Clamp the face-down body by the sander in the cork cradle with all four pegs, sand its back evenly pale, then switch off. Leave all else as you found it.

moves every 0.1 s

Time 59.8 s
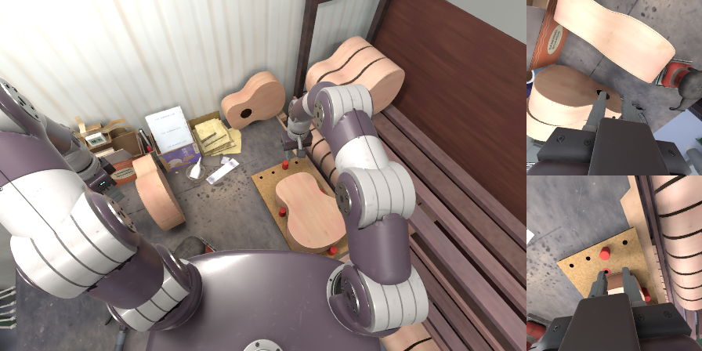C559 R526686380500600500597500523029e533581331 L393656327500600500578500437030e423545293

R484501515500482501500
R491500508500490501500
hold
hold
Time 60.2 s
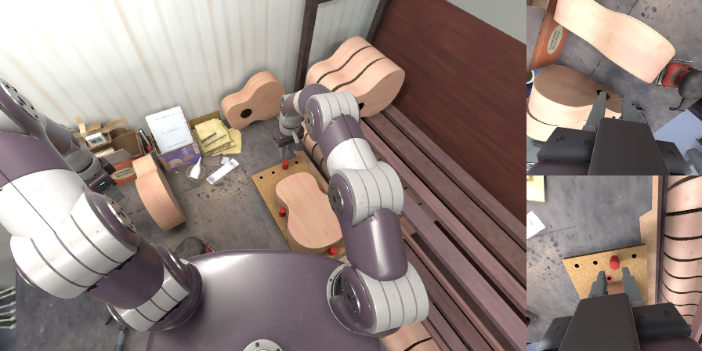C559 R520687385500600499589500545029e531585333 L393656327500600500578500437030e424545292

hold
hold
hold
hold
R502509499501500500511
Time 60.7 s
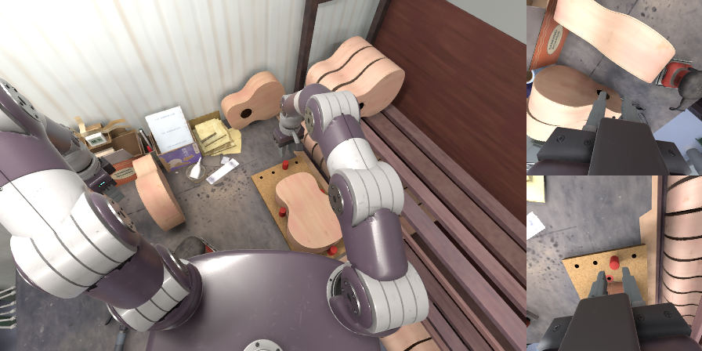C559 R520687386500600499589500545029e531585333 L393656327500600500578499437030e424545293

R502521499
R502532498
R501535499
R501533499
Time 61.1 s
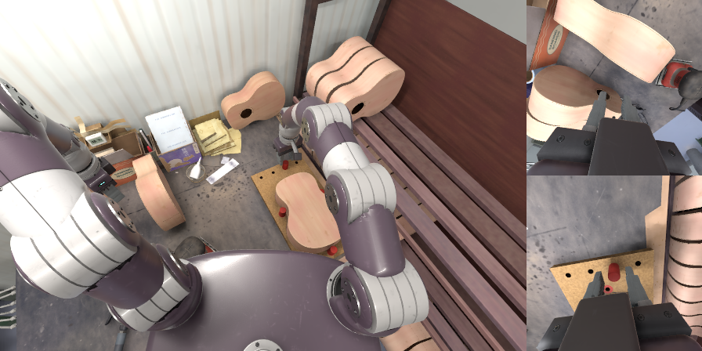C559 R520701385500600500589500545040e530594335 L393656327500600500578500437030e424545293

R501525499
R501513499
R501504499
hold
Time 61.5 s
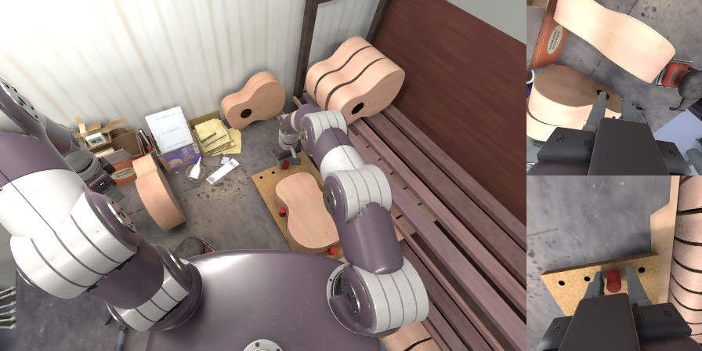C559 R520706385500600500589500545040e530600336 L393656327500600500578500437030e424545293

hold
R501499499500501500460
hold
hold
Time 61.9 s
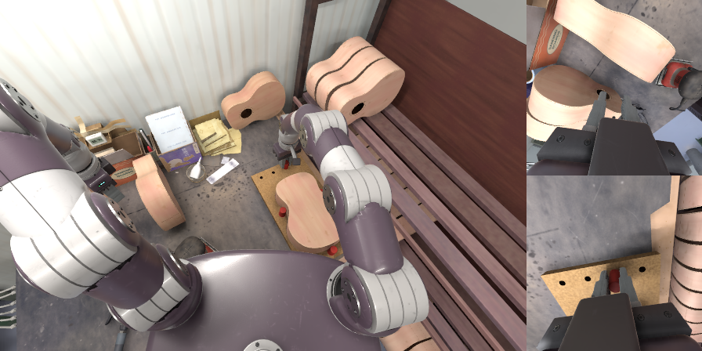C559 R520706385500600500590500544021e530600336 L393656327500600500578499437030e424545293

hold
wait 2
R501498500
R501492500
R501484500
